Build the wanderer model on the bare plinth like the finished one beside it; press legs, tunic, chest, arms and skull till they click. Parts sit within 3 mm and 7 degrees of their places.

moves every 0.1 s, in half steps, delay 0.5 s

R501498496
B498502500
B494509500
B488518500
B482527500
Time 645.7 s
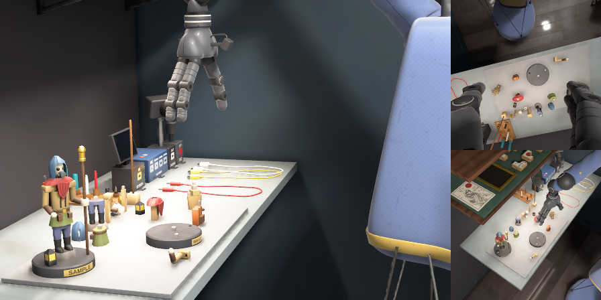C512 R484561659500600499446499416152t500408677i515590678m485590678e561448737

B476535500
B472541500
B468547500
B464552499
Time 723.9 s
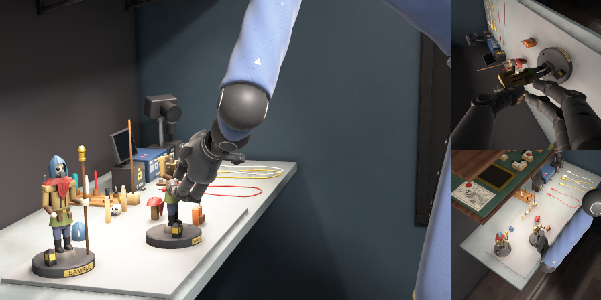C512 R473598635457554572500580441007t500487677i515522678m485510674e541457614

Re513512506
R500494498e517512507
Re522514509
Re524516508
Re526518508
R502496498e526518508
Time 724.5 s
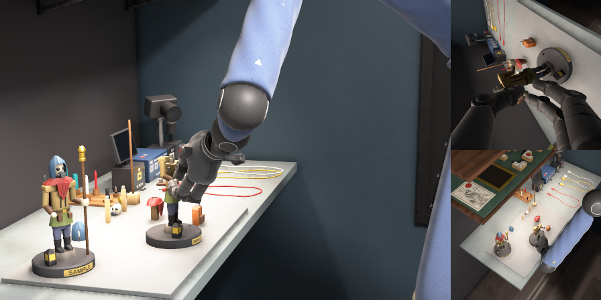C512 R473598635457554572500580441007t500487677i515522678m485510674e543457615

Re523518507
Re519516505
R502498498e515516506
R502500498e511514504
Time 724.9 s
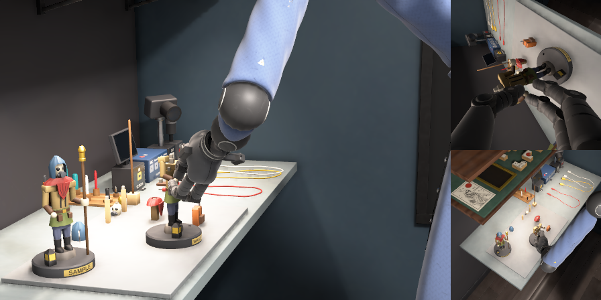C512 R473598635457554572500580441007t500487677i515522678m485510674e548460616

Re505512503
hold
hold
hold
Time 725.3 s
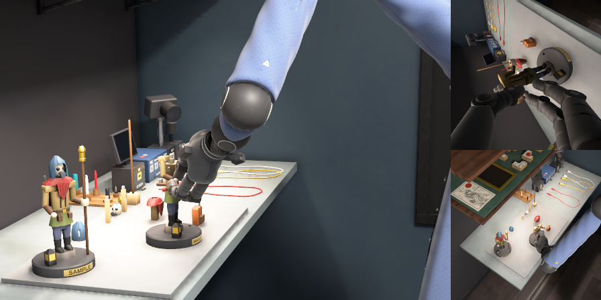C512 R473598635457554572500580441007t500487677i515522678m485510674e553463617

R500498500 B500501500
R502498502 B499502500
R503498506 B498504500
R505498509 B498507500
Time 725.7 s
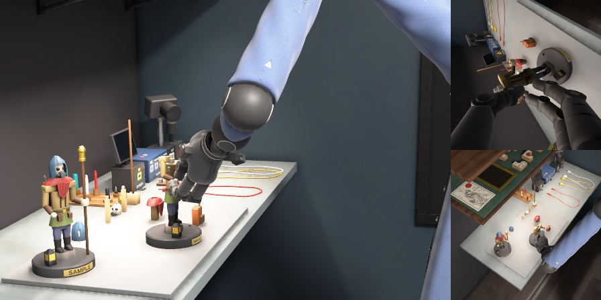C512 R473598635457554573500580441007t500487677i515522678m485510674e554463617

R506498515 B498509500
R505498517 B497510500
R508498523 B496512500
R510496525 B496514500
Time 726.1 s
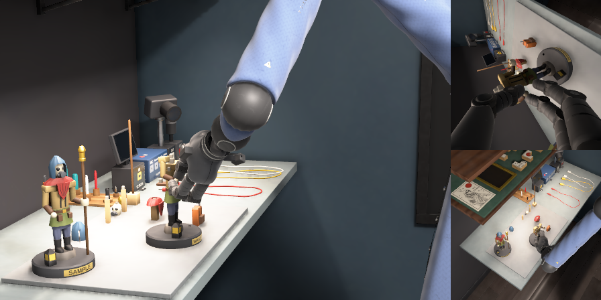C512 R473598635457554572500580440007t500487677i515522678m485510674e554463617

R510496525 B495514500
R510498525 B495515501
R511498529e509500521 B495515501
R508498527 B495515500
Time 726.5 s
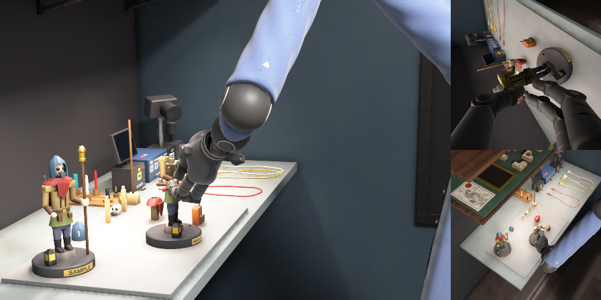C512 R473598635457554572500580441007t500487677i515522678m485510674e554463617

R508498525 B496515500
R510498525 B496514500
R508498525 B496513500
R509498521 B496511500
